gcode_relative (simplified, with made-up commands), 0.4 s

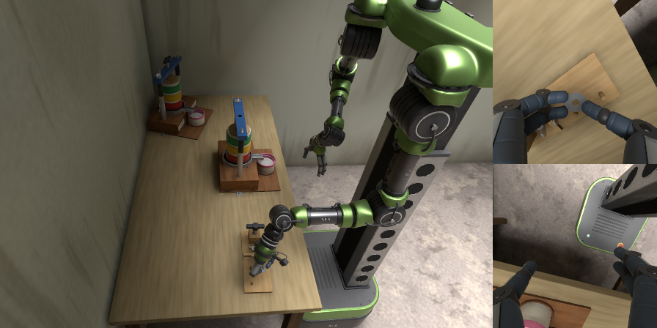R 120 -250 75, 0 0 -100, -38 93 0, 115, tips 0 -67 145, 12 65 147, -12 65 147. L 433 269 54, 0 0 -100, 70 72 0, 17, tips 0 18 129, 12 -17 131, -12 -16 131. Base. Camera 612 874 1135, -11 -73 -68, -99 10 6

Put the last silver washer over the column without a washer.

T1 G91 G1 X0.0 Y0.0 Z0.0 A0.0 B0.0 C0.0 S115.3
T2 G91 G1 X8.5 Y-74.1 Z55.0 A-0.1 B-0.1 C-5.6 S1.8
